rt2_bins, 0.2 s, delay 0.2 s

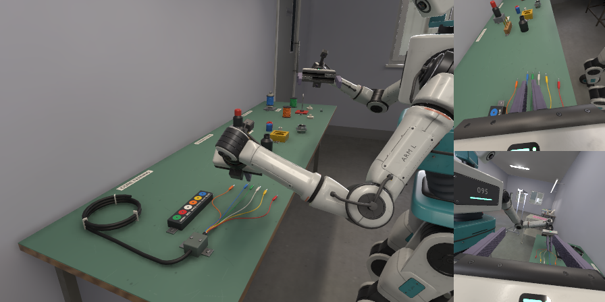R 412 -84 324, -34 94 -7, 94 34 7, 128. L 498 302 81, 28 -69 -67, -95 -30 -8, 13. Base. Camera 97 982 467, 53 -77 -36, -83 -56 -2

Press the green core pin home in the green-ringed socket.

0 128 128 128 128 128 128 0 128 123 120 129 131 123 229 128 128 128
